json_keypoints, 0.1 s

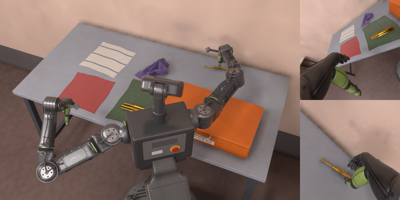R 619 -569 51, 0 0 -100, 88 -47 0, 34, tips 15 22 124, 21 71 125, 4 71 125, -12 72 122, -28 73 109. L 271 400 232, 0 0 -100, -94 35 0, 96, tips 15 12 123, 21 -106 124, 4 -106 125, -13 -107 122, -28 -104 102. Base. Camera -917 248 1562, 66 -15 -74, -24 -97 -2
{"right": {"points": [618.8, -569.5, 171.1, 595.4, -556.5, 51.1, 642.9, -582.1, 51.2], "thumb": [15.0, 22.3, 124.4], "index": [20.9, 71.5, 125.1], "middle": [3.9, 71.1, 125.4], "ring": [-12.3, 71.7, 121.7], "little": [-28.0, 73.4, 109.1]}, "left": {"points": [270.8, 400.1, 352.1, 216.3, 420.8, 232.2, 324.9, 380.1, 231.9], "thumb": [15.1, 12.0, 123.1], "index": [21.1, -105.7, 124.2], "middle": [3.9, -106.2, 125.3], "ring": [-12.6, -106.9, 121.5], "little": [-28.1, -104.4, 102.2]}, "base": [0.0, 0.0, 0.000]}

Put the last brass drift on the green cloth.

{"right": {"points": [618.2, -569.9, 160.2, 594.7, -556.9, 40.1, 642.6, -582.6, 40.2], "thumb": [15.2, 21.9, 124.4], "little": [-27.9, 73.6, 109.1]}, "left": {"points": [270.8, 400.1, 352.0, 216.3, 420.9, 232.1, 324.9, 380.1, 231.8]}, "base": [0.1, 0.3, 0.000]}
